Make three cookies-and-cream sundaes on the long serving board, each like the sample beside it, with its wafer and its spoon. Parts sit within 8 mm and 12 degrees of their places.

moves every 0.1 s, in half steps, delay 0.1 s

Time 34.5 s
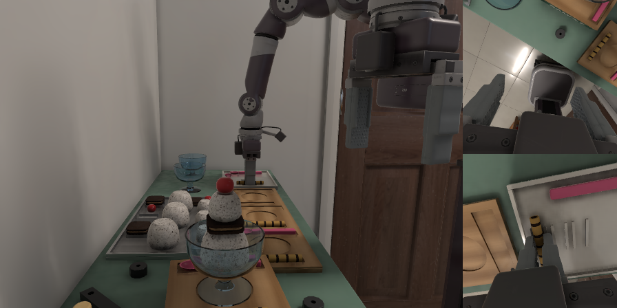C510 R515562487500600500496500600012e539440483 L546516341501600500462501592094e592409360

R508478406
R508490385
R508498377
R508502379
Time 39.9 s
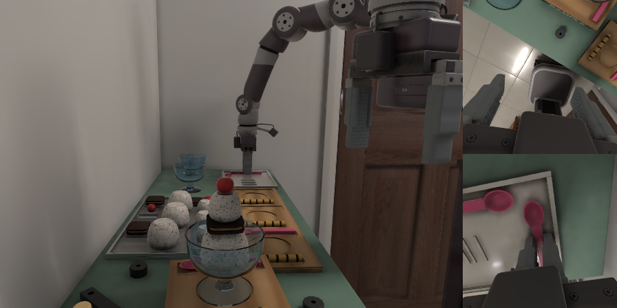C510 R515564526500600500496500600012e545447508 L546516341501600500462501592094e592409360

hold
hold
R501498501
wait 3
R503480491
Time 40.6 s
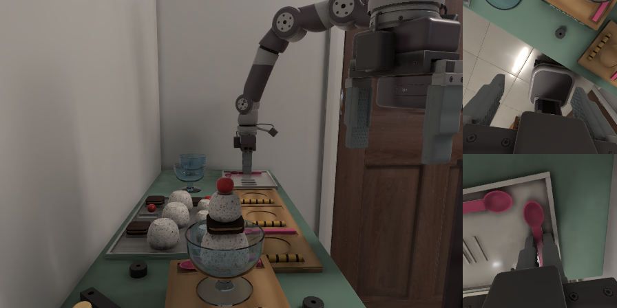C510 R515564526500600500496500600012e545447508 L546516341501600500462501592094e592409360

R503462479
R504460446
R508470412
R507480389
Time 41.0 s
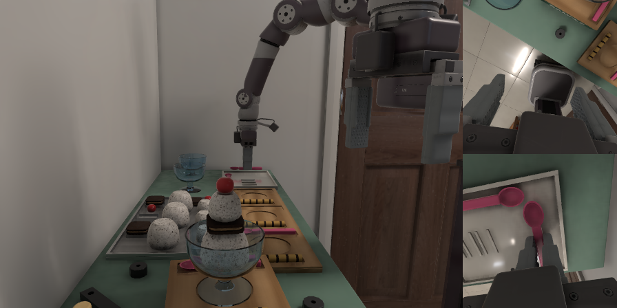C510 R515560523500600500496500600012e545441504 L546515341501600500462501592094e592409360

R508486382
R510490378
R510490378
R510492378
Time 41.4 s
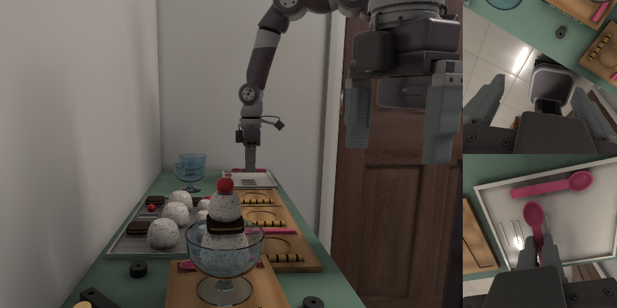C510 R516556497500600501496499600012e542434489 L546516341501600500462501592094e592409360

R510492378
R508492377
R508492377
R508492377
